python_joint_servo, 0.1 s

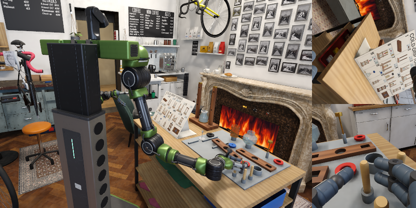R joints 98 11 82 81 -89 11, 213 -796 73, 62 -75 -21, -77 -64 0, 28, tips 0 -23 145, 12 22 147, -12 21 146. L joints 23 11 98 103 -86 86, 610 195 183, 57 -72 -40, -10 -54 84, 126, tips 0 75 145, 12 -74 147, -12 -74 147. Torso joints 577. Base. Camera -728 -709 657, 87 39 -31, 42 -91 2
right.servo_j([1.708, 0.200, 1.426, 1.411, -1.548, 0.198])
right.gripper.move(0.028)
right.move_thumb(0.000, -0.023, 0.145)
right.move_index(0.012, 0.022, 0.147)
right.move_middle(-0.012, 0.021, 0.146)
left.servo_j([0.403, 0.192, 1.709, 1.800, -1.504, 1.500])
left.gripper.move(0.126)
left.move_thumb(0.000, 0.075, 0.145)
left.move_index(0.012, -0.074, 0.147)
left.move_middle(-0.012, -0.074, 0.147)
torso.move(0.577)
base.move(0.000, 0.000, 0.000)

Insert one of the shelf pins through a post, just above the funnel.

right.servo_j([1.708, 0.200, 1.427, 1.410, -1.548, 0.200])
right.gripper.move(0.020)
right.move_thumb(0.000, -0.019, 0.145)
right.move_index(0.012, 0.017, 0.147)
right.move_middle(-0.012, 0.017, 0.146)
